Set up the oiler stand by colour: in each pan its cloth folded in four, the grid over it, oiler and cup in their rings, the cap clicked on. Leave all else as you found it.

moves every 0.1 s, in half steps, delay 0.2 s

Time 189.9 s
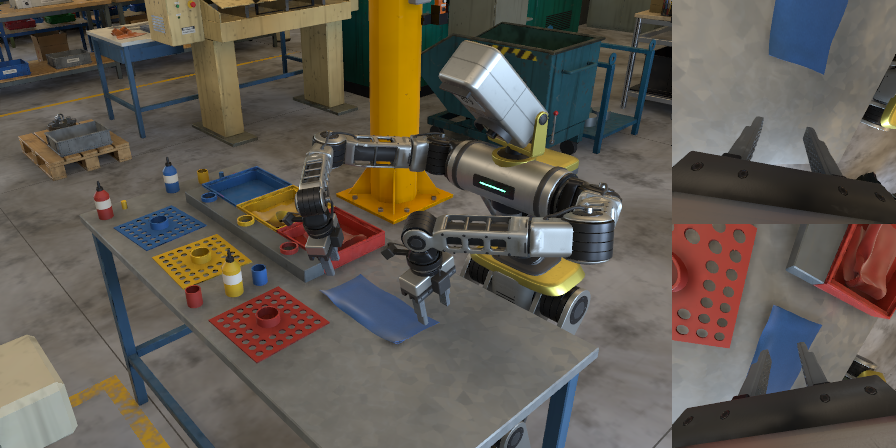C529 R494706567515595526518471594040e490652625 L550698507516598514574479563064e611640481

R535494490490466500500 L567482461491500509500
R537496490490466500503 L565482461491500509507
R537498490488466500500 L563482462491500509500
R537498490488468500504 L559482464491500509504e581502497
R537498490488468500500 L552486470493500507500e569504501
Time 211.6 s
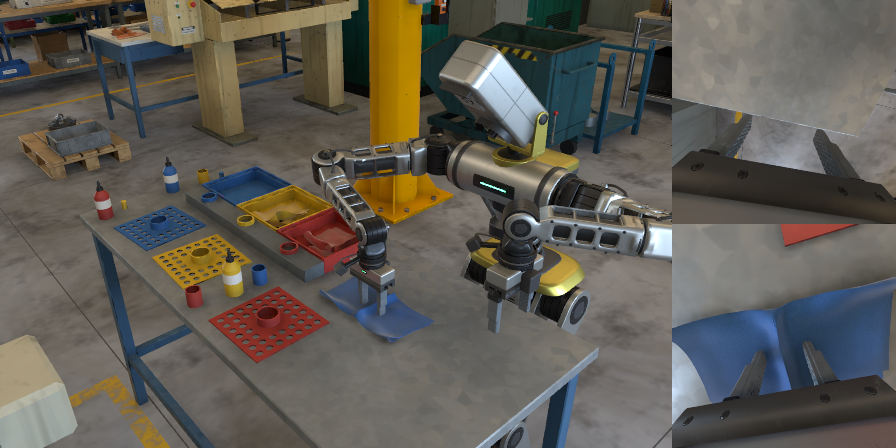C529 R516732559500600500435500576052e489665625 L579690490500600500576500565085e650642477

hold
hold
hold
R498504502500500500494
hold
hold
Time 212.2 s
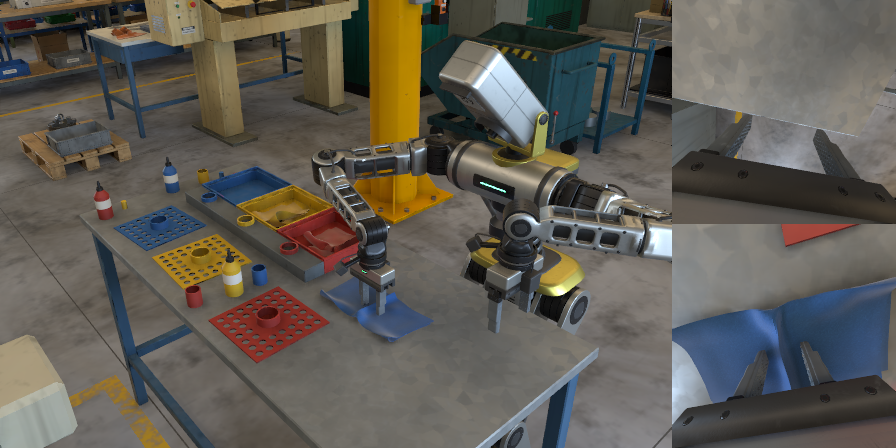C529 R516732559500600500435500576040e489665625 L579690490500600500576500565085e650642477

R500504500502500500496
hold
hold
R500504502500500500495
hold
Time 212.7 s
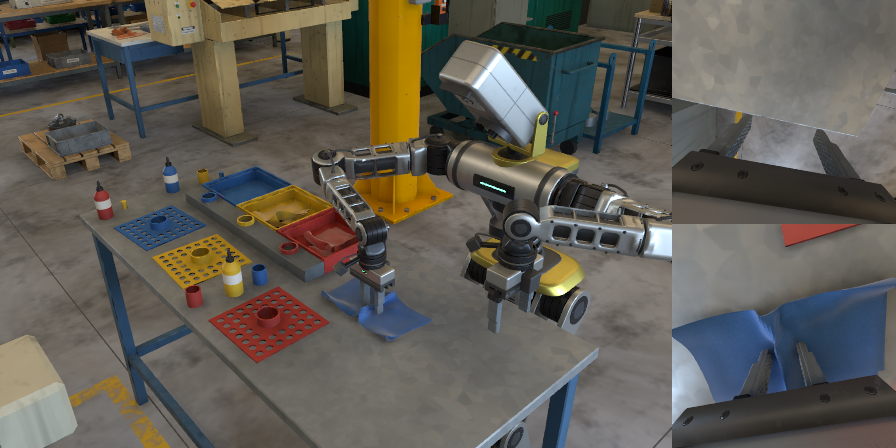C529 R515732559500600500435500576036e489665625 L579690490500600500576500565085e650642477

hold
R500504502500500500495
hold
hold
R500506502502500498494
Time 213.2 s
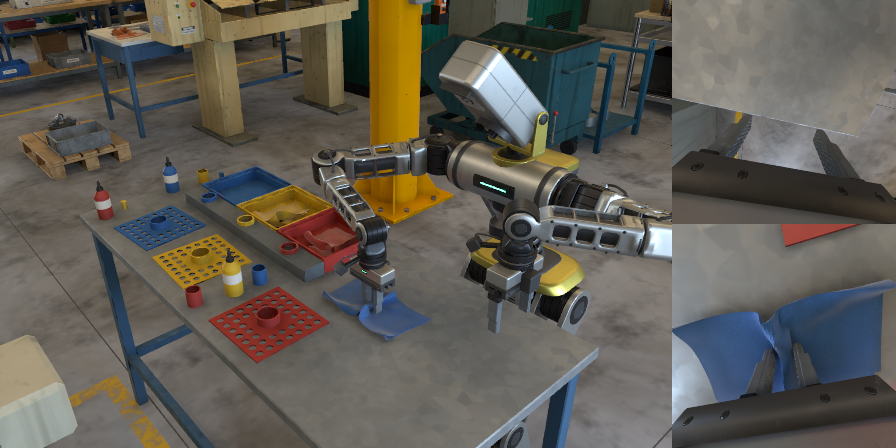C529 R515732559500600500435500576026e489665625 L579690490500600500576500565085e650642477

hold
hold
R500504500500500500495
hold
hold
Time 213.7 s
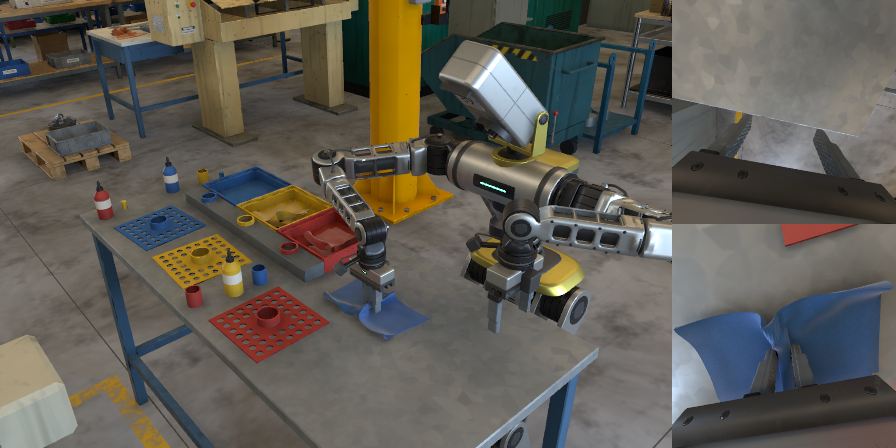C529 R515732559500600500435500576016e489665625 L579690490500600500576500565085e650642477

R500506502502500500494
hold
hold
R500504502500500500493
R500504502500500500493
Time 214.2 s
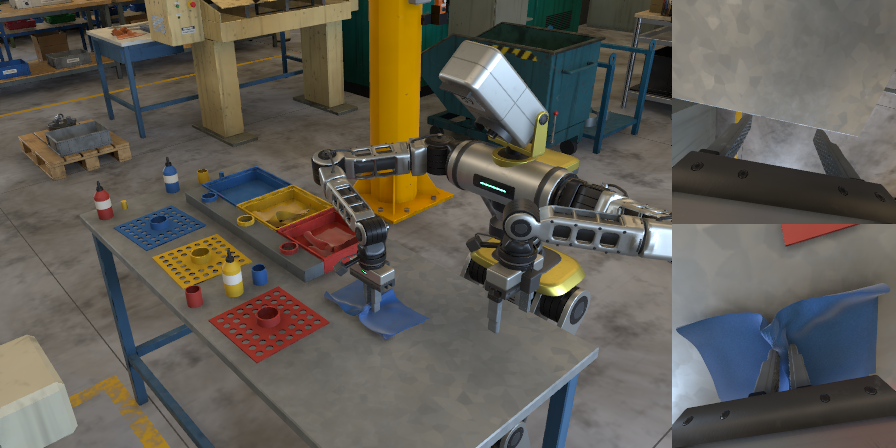C529 R515732559500600500435500576013e489665625 L579690490500600500576500565085e650642477

R500506500
hold
hold
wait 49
R500496500
R500484500
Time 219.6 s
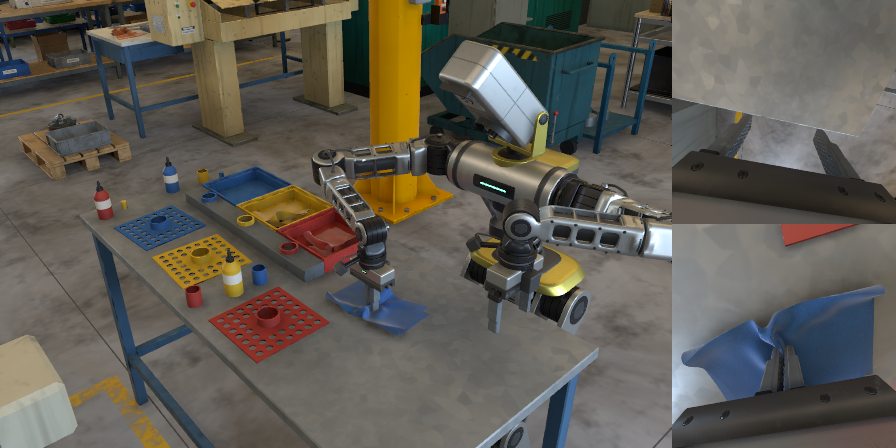C529 R516732559500600500435500576004e489665625 L579690490500600500576500565085e650642477

R500470500
R500460500
R500454500
R500450500
R498448500
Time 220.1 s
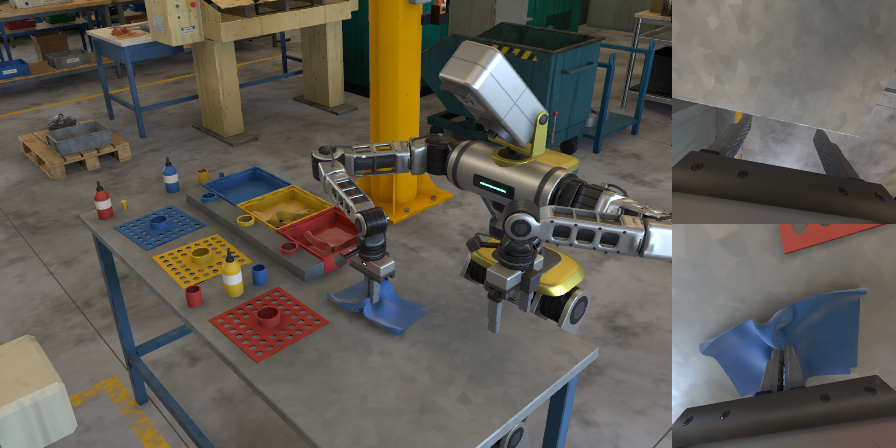C529 R516724559500600500435500576004e489662626 L579690490500600500576500565085e650642477

R498450500
R500450502
R499450504
R499450504
R499452506
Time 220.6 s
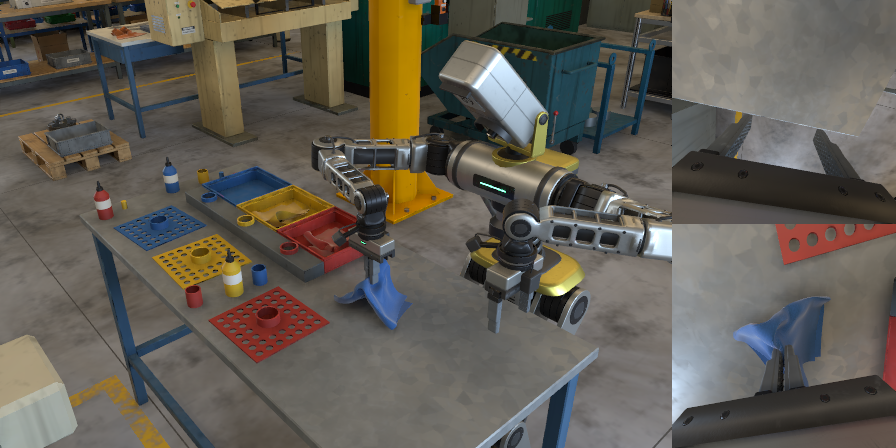C529 R515710560500600500435500576004e489655627 L579690490500600500576500565085e650642477

R497452509
R498450511e504470510
R498450512
R498452512
R496456513
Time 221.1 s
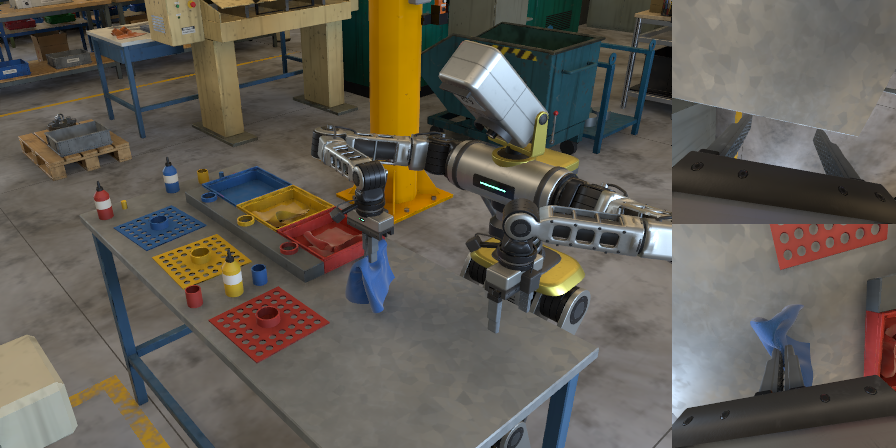C529 R515696562500600500435500576004e490649630 L579690490500600500576500565085e650642477

R496458513
R498464512
R499470508
R499478506
R499484504
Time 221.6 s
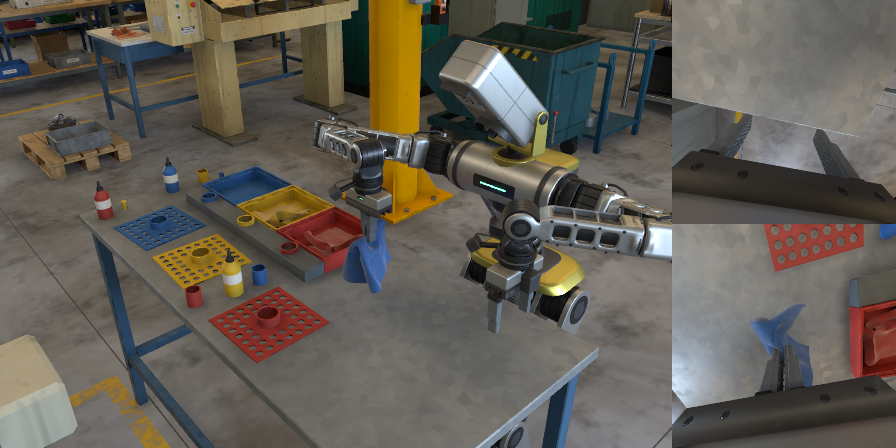C529 R514685565500600500435500576004e491645632 L579690490500600500576500565085e650642477

R498492502
hold
R500500500
hold
hold
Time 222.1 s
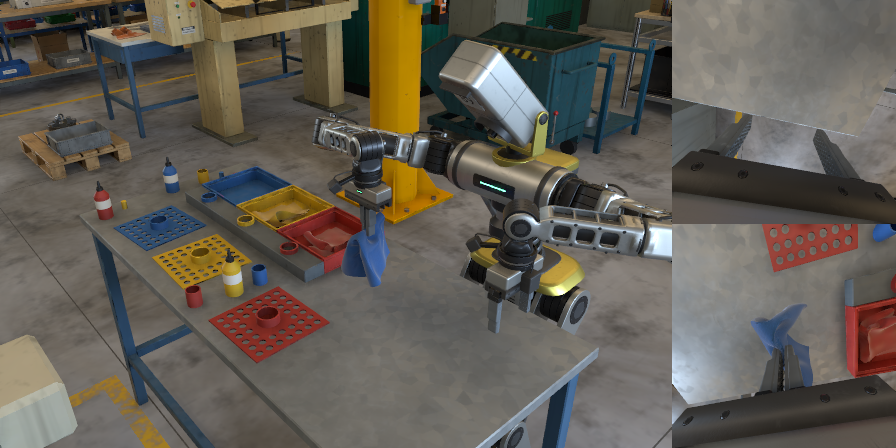C529 R514683566500600500435500576004e491644633 L579690490500600500576500565085e650642477

hold
hold
hold
hold
hold
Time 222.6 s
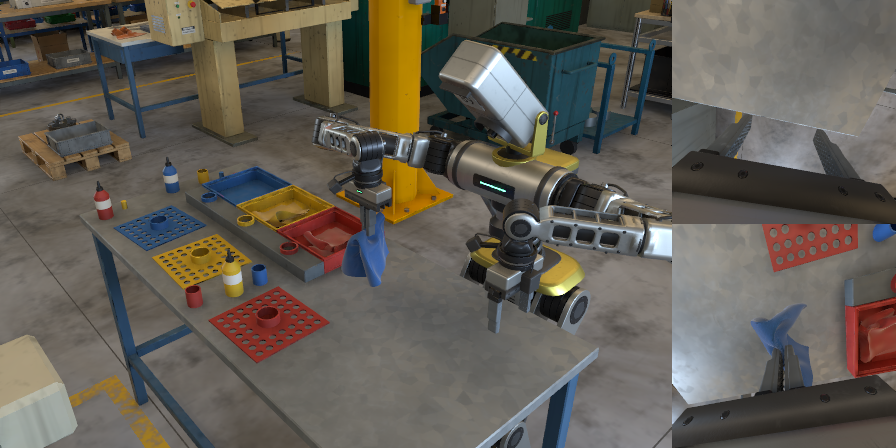C529 R514683566500600500435500576004e491644633 L579690490500600500576500565085e650642477

hold
B499500500
B492500500
B479500500
B464500500
B452500500
B445500500
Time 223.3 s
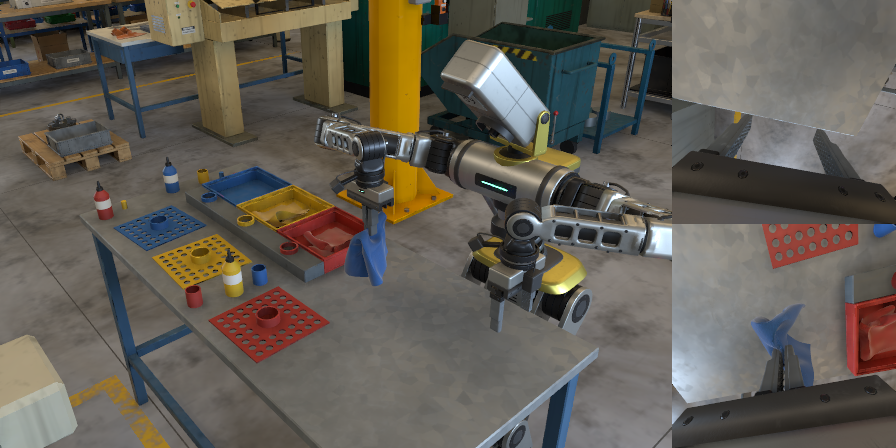C529 R518683570501600500435500576004e497644638 L583691493500600500576499565085e656642482

B445500500
B449500500
B458500500
B471500500
B487500500
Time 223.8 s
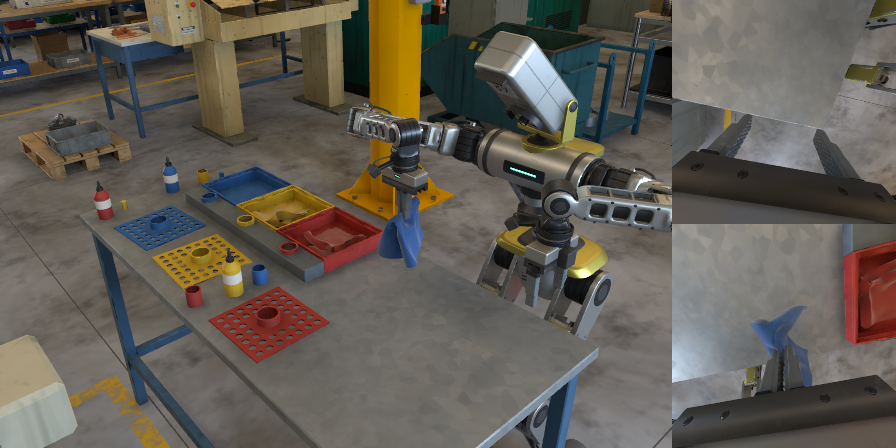C529 R540683589500600500435500576004e519644656 L606690513500600500576500565085e678642501

B499500498
B502500492
B501500485
B500500478
L498500500 B500500472
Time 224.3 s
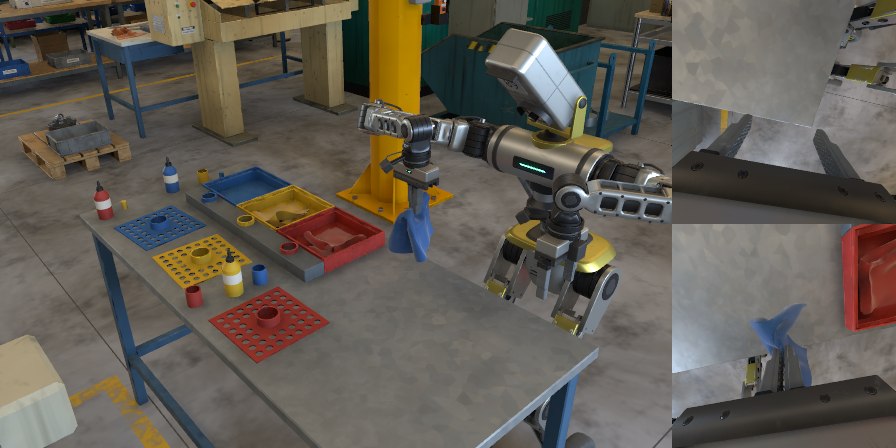C529 R543683593500600500436500577004e522644661 L607691516500600500577500564085e677642502

R498500500 B499500465
B499500459
B500500453
B500500448
L498500500 B500500443
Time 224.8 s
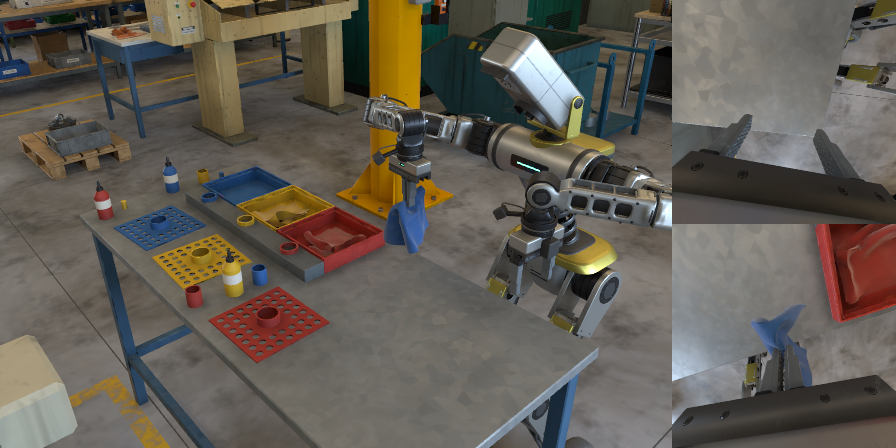C529 R540683606500600500447500585004e529644678 L594690521500600500585500553085e659642498

R500500502 B500500438
B500500433
R500500502500502500500 B500500430
B500500426
B500500423
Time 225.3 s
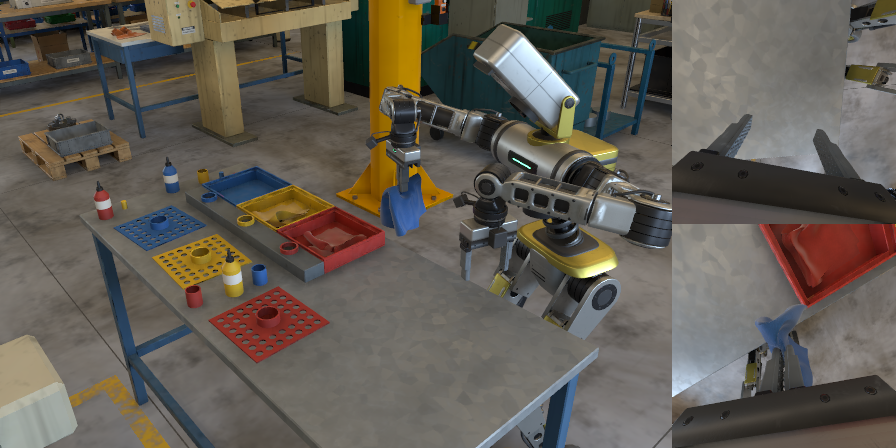C529 R539683630500600500468500595004e545644703 L571690535500600500595500532085e628642497

L500500502 B500500421
B500500419
B500500417
L500500500 B500500417
B500500417
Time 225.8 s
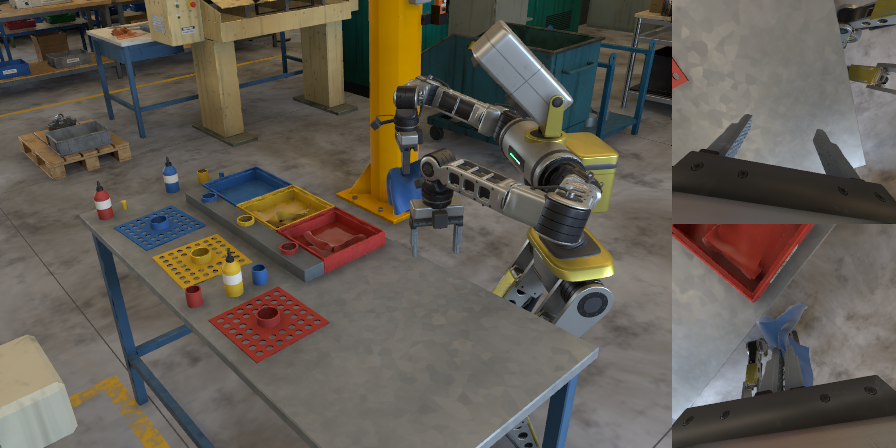C529 R545683660500600500498500600004e573644728 L547690560500600500600500502085e590642506

B500500417
B500500418
B500500419
B500500421
B500500424
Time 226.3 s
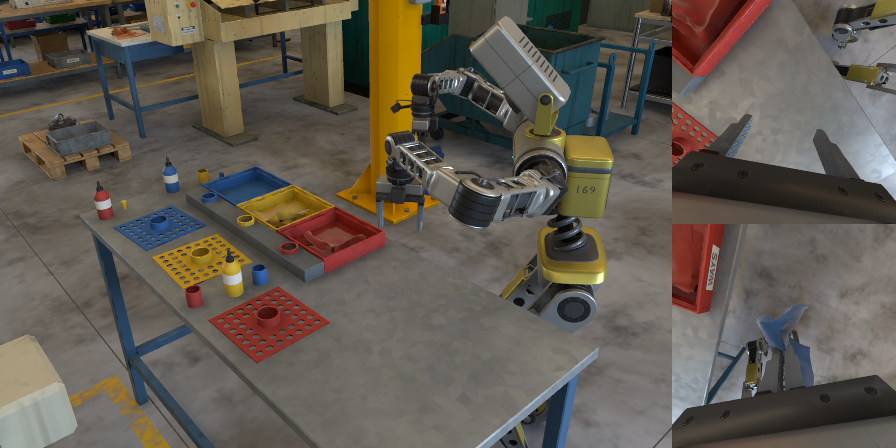C529 R561683688500600500530500595004e609644744 L532690592500600500596500471085e556642528

B500500427
B500500430
B500500434
B500500439
L500500498 B500500444
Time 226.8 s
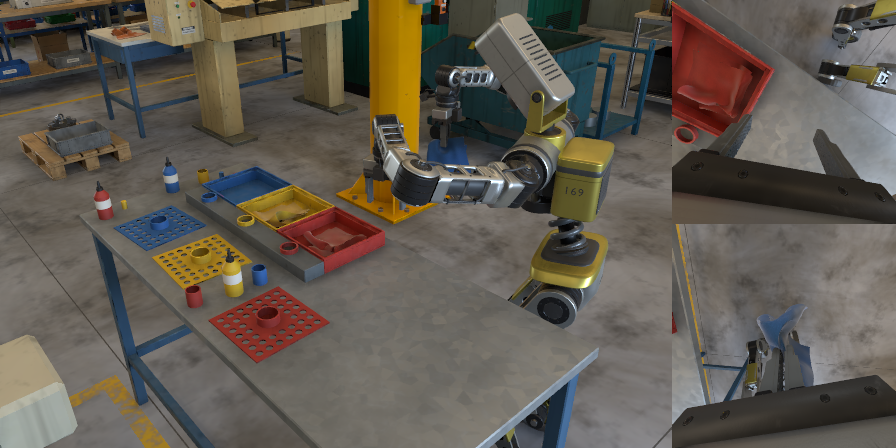C529 R582683707500600500555500583004e643644747 L527690623500600500584500445085e533642554

B500500449
B500500455
R498500498 B500500461
B500500467
B500500473
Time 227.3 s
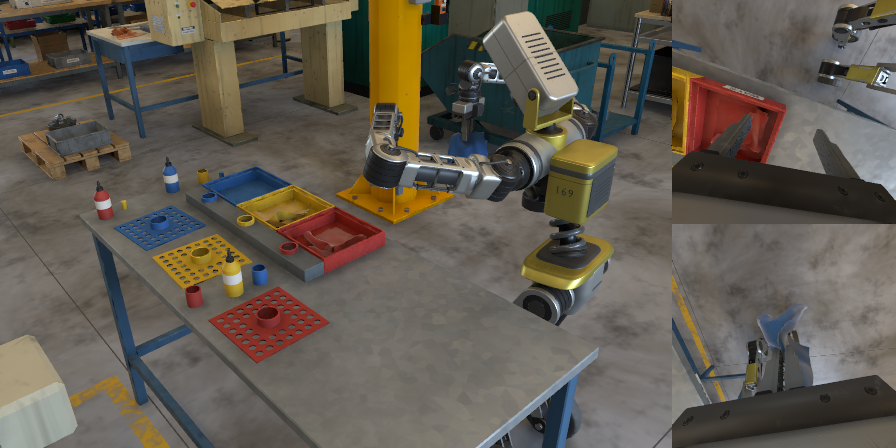C529 R600683716500600500571500571004e666644744 L529690645500600500571500430085e521642575

B500500479
L500500498 B500500486
R498500500500498500500 B500500493
B502500499
B509500501
